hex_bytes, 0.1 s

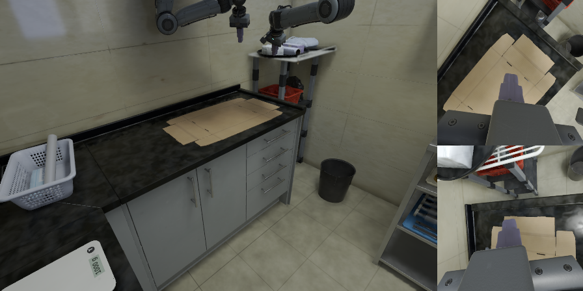R 306 228 1384, 11 84 53, 69 32 -65, 0. L 111 146 1358, 7 94 34, 93 6 -37, 0. Base. Camera 1338, -3 51 86, 100 6 0

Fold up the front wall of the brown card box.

800800800800800800FFC800800800800800800FFF7C486685F
